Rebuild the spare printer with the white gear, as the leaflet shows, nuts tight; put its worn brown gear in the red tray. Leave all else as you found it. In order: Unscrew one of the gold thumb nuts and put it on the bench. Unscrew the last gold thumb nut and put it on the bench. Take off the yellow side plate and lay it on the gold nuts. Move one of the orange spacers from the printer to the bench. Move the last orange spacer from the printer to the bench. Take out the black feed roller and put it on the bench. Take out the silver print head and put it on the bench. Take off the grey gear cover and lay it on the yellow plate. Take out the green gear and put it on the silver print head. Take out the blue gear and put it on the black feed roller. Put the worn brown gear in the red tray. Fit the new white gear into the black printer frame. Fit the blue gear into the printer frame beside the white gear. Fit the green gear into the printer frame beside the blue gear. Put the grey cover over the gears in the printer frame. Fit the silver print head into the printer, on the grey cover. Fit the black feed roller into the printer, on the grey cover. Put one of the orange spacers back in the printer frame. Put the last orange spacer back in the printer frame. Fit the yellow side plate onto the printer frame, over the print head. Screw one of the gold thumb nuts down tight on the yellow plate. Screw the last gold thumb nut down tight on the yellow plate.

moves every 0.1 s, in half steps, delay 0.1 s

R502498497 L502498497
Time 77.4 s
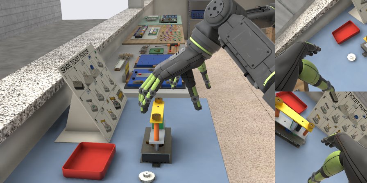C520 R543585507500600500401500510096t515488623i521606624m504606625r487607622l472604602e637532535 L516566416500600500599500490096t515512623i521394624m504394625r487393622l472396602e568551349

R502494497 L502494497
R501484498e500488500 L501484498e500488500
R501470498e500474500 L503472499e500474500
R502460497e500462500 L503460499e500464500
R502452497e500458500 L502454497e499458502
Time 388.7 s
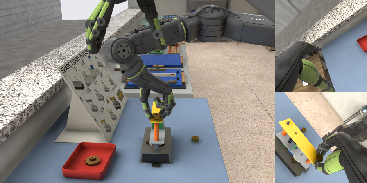C520 R511590460500600500597500523021t515527625i524562626m506563625r490540566l479539559e552530483 L495526390500600500600500495096t515512623i521394624m504394625r487393622l472396602e550512327

R501498498500520500500t500503500i499498500m500500499
R501498498500540500500t501511498i499493499m500497498r500500499l500500499
R502498501500564500500t501514497i499492498m499496498r500500497l500500497
R502498501499584502500t502514496i499491497m499494498l501500497e513506536
R503498499499598502500t503515495i499491497m499493497r500500497
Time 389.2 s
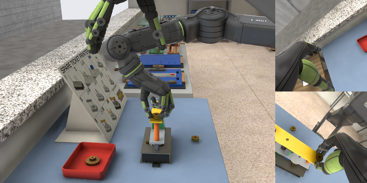C520 R511590460500600500599500484018t514529625i524562626m506562625r490540564l478539558e553532485 L495526390500600500600500495096t515512623i521394624m504394625r487393622l472396602e550512327

R503498499500604500500t504516495i499490497r500500497l501501498
R502498501500606500500t504518494i498489496m500492497l500500498e548500579
R503498499500606500500t504519494i498488496m500492497r500500497l500500498
R504496500499606502500r500501497l500500498e565488582
R504496500499606502500l500501498
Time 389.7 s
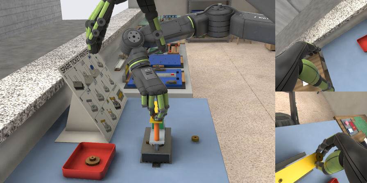C520 R510590460500600500541500409017t514530624i524562626m506561625r490540560l479540555e564531504 L495526390500600500600500495096t515512623i521394624m504394625r487393622l472396602e550512327

R503498499502606501500r500501497l500501498e570474562
R503496499502600501500
R503496499499592502500e551464531
R503498499499582502500t505519494r500501499l500501499
R503496499502570501500
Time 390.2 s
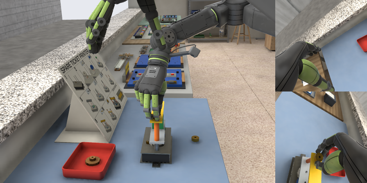C520 R510590460500600500450500413017t514530624i525562626m506561625r490541557l478541552e581524519 L495526390500600499600500495096t515512623i521394624m504394625r487393622l472396602e550512327

R503496499502558501500t504517495i497489496m500493497l500501499e509440485
R504498498502552501500t504519494i497487496r500501499
R504496498502550501500t503515496i498489497m500495498e497440470
R504496498500550500500t503513496i498490497m500496498r500501499e495464478
R504498498500550500500t503515496i498489497m500495498e495492492
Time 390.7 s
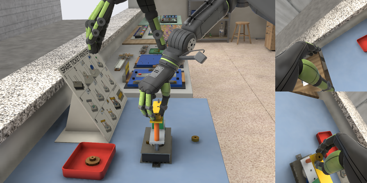C520 R510590460500600500411500455017t515530624i524562626m506561625r490542556l478542551e584507515 L495526390500600499600500495096t515512623i521394624m504394625r487393622l472396602e550511327

R504498498500550500500t504517495i498488496m500493497e491514499
R504498498500552500500t504518494e486526503
R503498499500568500500e474540500
R503498499501590498500t504519494i497487495e456546487
R501498498501604498500
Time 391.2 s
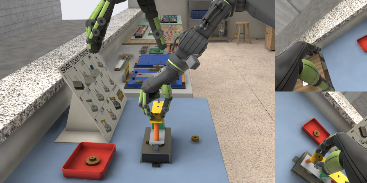C520 R510590460500600500401500515017t515530624i524562626m507561625r490543556l478542551e579515515 L495526391500600499600500495096t515512623i521394624m504394625r487393622l472396602e550512327

R501498498500606500500
R501496498502606501500
R501496498502608501500e437496419
R501498498500608500500
R503498499500606500500e454508430
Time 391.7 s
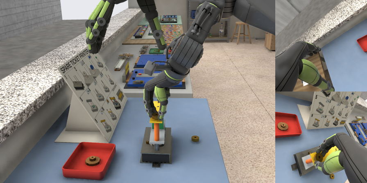C520 R511590460499600500450500587017t515529624i523562626m506561624r490543556l478542551e565515500 L495526390500600499600500495096t515512623i521394624m504394625r487393622l472396602e550512327

R503496499500608500500e460510431
R500496500500608500500
R500496500498606499500e472528454
R502498501498606499500e478516456
R503498499498588499500e486494454
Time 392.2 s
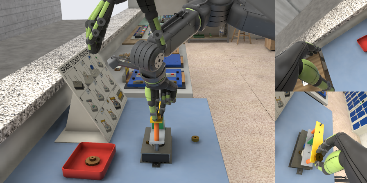C520 R511590460500600500555500583017t514529624i523561625m506561624r490543556l478542551e554519481 L495526390500600500600500495096t515512623i521394624m504394625r487393622l472396602e550511327

R503498499500560500500e494468445
R502496501499534502500i498488496e498466454
Rt504517495i499489497m500496499
Rt504514496i499491497m500497499
hold
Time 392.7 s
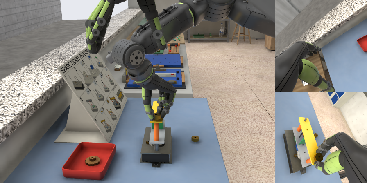C520 R511590460500600500577500564017t515529624i524562626m507561625r490543556l478542551e554514473 L495526390500600500600500495096t515512623i521394624m504394625r487393622l472396602e550511327

Rt503512497
R501496503500498500500t501506499i499496499m500498499
R502496501500494500500t500499500i500501500m500501500
R502498501500478500500t500498500i500503500m500503500e501506510
R502498501500458500500t500496500i500505500m500505500
R502498501500430500500t500494500i500508500m500508500r500498502l500499501
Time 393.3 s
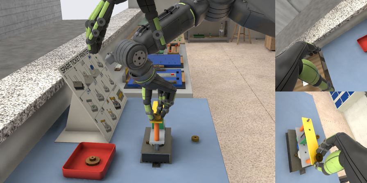C520 R511590460500600500569500573022t515527625i524564626m506563625r490543556l478542551e554514474 L495526390500600500600500495096t515512623i521394624m504394625r487393622l472396602e550511327

R503498499499406502500i500506500r500498506l501498505
R503498499500394500500t500499500i500503500r500500505l500499503e523484547
R503498499500390500500r500499504l501499506e525502570
R502498501500390500500r500500502e530516584
R499496502499390502500i500499500r500500502l501499504
